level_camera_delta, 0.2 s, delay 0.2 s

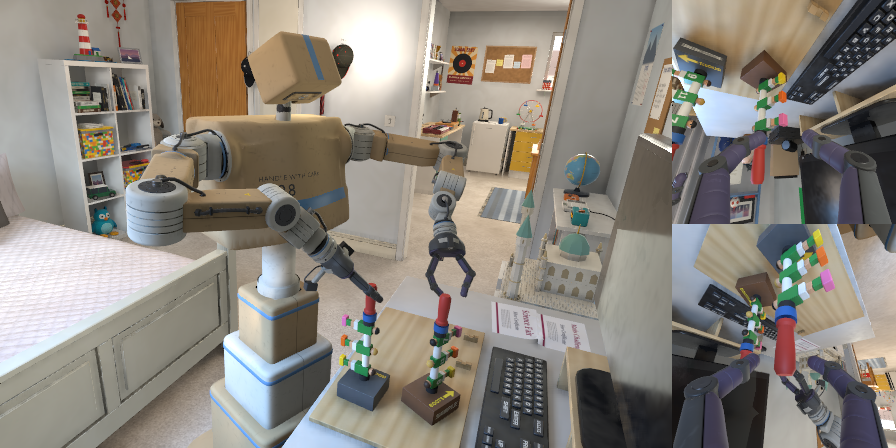R 97 443 850, 67 69 27, -38 0 93, 55, tips 0 -36 146, 0 35 146. L 308 482 937, 3 70 -72, 100 0 3, 41, tips 0 29 146, 0 -29 147. Base. Camera 1464, 2 33 95, 100 -5 0

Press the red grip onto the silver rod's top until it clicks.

R467462463500500500499t500500500i500501500 L500500500500500500499t500499500i500500500 B500500500
